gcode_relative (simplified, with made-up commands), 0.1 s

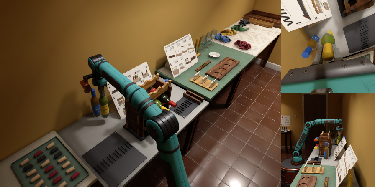R 844 -18 265, -3 1 -100, -99 10 3, 29. Base. Camera -64 462 1085, 57 -52 -64, -66 -75 1

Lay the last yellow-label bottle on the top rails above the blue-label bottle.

G91 G1 X-16.8 Y-1.0 Z7.1 A0.6 B1.7 C-6.4 S0.4
